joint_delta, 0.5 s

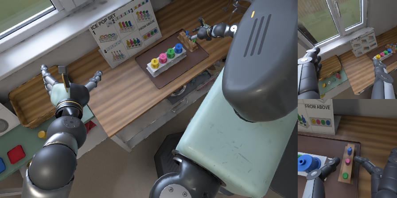R joints -30 32 32 89 -32 -14 125, 423 -610 900, 73 -13 -67, -14 -99 4, 33, tips 0 -27 145, 23 102 130, 0 24 147, -23 99 132. L joints 78 66 -42 144 -67 -12 -160, 498 121 1407, 70 -56 -45, -70 -65 -28, 126, tips 0 76 145, 23 -74 147, 0 -74 147, -23 -74 147. Torso joints 917. Base. Camera 130 212 1902, 25 -28 -93, -83 -56 -6

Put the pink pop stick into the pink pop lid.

R519493479459518519471482t500509500i500501499m500489500r500504496 B500500500
